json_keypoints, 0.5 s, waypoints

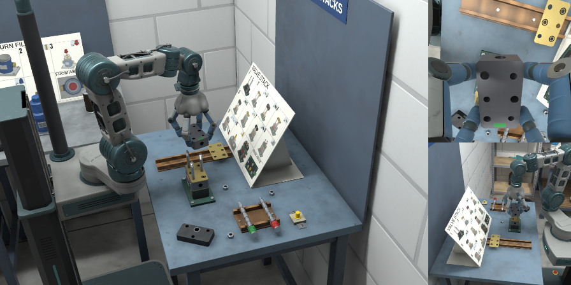R 369 -79 191, 0 0 -100, 81 -59 0, 77, tips 0 -48 157, 49 0 157, 0 49 157, -48 0 157. Base. Camera 3 -1466 1080, 25 80 -54, 94 -33 -5
{"arm": {"points": [368.5, -79.5, 311.3, 329.7, -50.6, 191.3, 408.3, -107.5, 191.4], "thumb": [0.0, -47.5, 156.6], "index": [48.6, 0.0, 157.2], "middle": [0.0, 48.5, 157.3], "ring": [-47.7, 0.0, 157.2]}, "base": [0.0, 0.0, 0.000]}

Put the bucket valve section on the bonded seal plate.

{"arm": {"points": [349.2, -136.4, 308.4, 322.7, -105.6, 188.3, 376.1, -167.8, 188.5], "thumb": [0.0, -18.0, 146.3], "index": [3.6, 1.0, 137.2], "middle": [1.0, 3.5, 137.3], "ring": [-3.8, 1.0, 138.2]}, "base": [0.1, 0.0, 0.000]}
